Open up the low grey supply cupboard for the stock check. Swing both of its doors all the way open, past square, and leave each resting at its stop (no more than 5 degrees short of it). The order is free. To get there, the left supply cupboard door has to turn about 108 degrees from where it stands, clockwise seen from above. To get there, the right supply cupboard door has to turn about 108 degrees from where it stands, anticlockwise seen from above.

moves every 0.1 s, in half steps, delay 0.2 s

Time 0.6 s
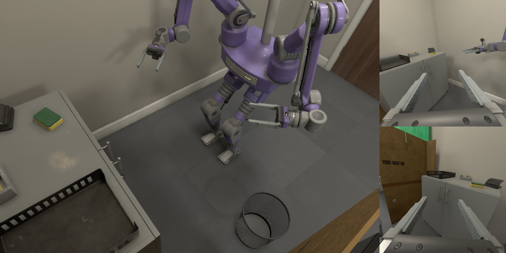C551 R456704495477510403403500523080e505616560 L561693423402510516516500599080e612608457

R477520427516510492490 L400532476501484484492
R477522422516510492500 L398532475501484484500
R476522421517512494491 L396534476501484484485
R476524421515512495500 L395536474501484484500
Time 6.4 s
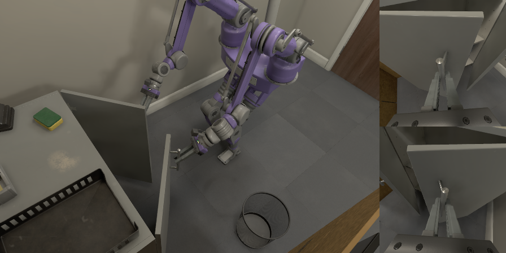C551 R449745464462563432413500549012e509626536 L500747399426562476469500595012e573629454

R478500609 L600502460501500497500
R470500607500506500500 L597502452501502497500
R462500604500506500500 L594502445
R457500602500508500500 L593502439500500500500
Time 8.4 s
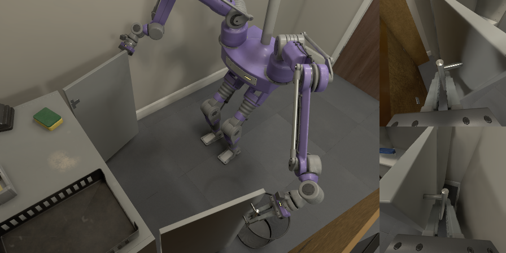C551 R402745544449559437422500563012e489633576 L567747337425564483478500598012e611650429

hold
R496500497
R496500497500502500512 L500502500500498500512
hold
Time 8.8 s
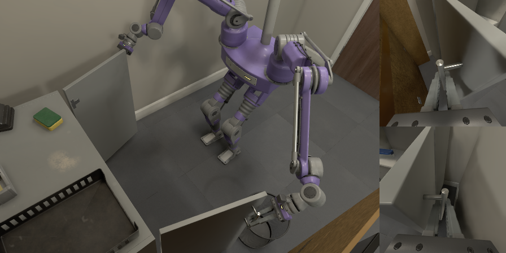C551 R401745545449558437423500563012e489633576 L567747335425564483478500598012e612651429

hold
hold
hold
R505496506 L507494501
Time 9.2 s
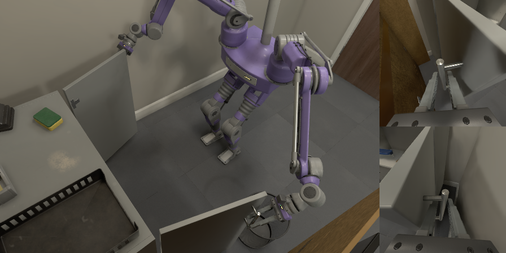C551 R401745544448558438423500564024e489633576 L567748335425564483477500597024e612651429

R514486516 L520486504500498500500
R523476529500502500500 L535476508500496500500
R527468538500506500500 L545468512500494500500
R529458544500510500500 L551458516500492500500
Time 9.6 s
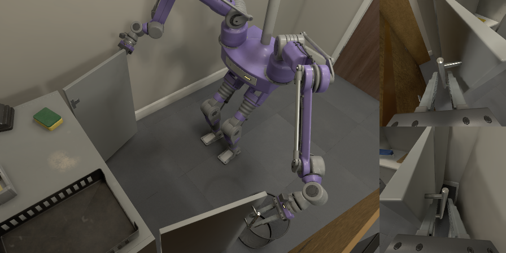C551 R403742547448558438424500564024e491630578 L571745336426564482476500597024e613648430

R530450546500512500500 L551450518500488500500
R533440546500514500500 L552438522500486500500
R534428548500516500513 L551426525500484500513
R534416544500514500500 L550416527500486500500
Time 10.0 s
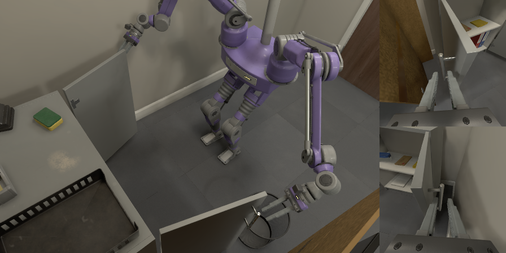C551 R410732557443558443429500571024e499619580 L582734340427564475468500595024e617635435

R536408538500512500534 L543410531500488500531
R534406530500510500500 L536406530500490500500
R532408525500508500510 L528408527500492500509
R525424515 L520424524
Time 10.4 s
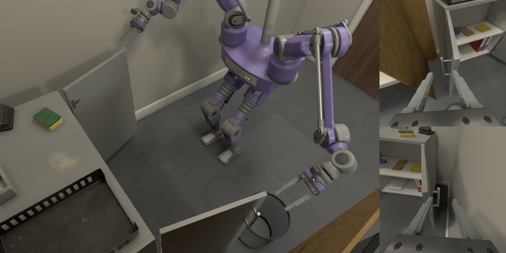C551 R417713566438559448436500577058e516603580 L591715346430564468459500591058e619618446

R518446509 L514446516
R511470504 L506470508
R504488500 L501488502
hold
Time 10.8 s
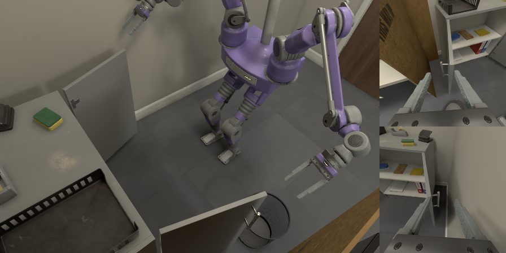C551 R422700568437559449438500578061e528596578 L594703350431564467458500591060e619610454

hold
hold
hold
hold
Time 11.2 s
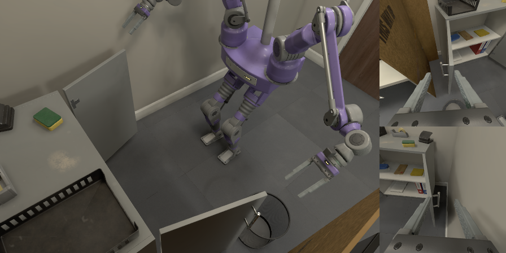C551 R422700568437559449437500578061e528596578 L594703350431564467458500591060e619610454

hold
hold
hold
hold
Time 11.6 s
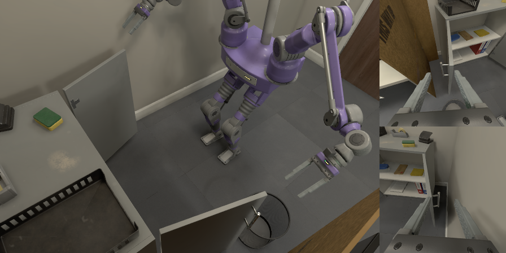C551 R422700568437559449437500578061e528596578 L594703350431564467458500591060e619610454

hold
hold
hold
hold
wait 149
done
